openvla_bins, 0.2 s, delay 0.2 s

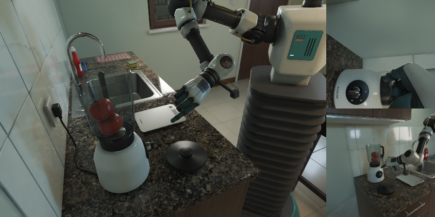R 48 16 628, -69 61 40, -27 31 -91, 72, tips 15 -12 123, 16 105 124, 6 43 74, -10 40 66, -22 39 60. Camera 518, -5 -85 -52

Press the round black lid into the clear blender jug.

140 142 133 139 104 127 190 128 128 128 128 128 128 128 128 128 128 128 128 128 128 128
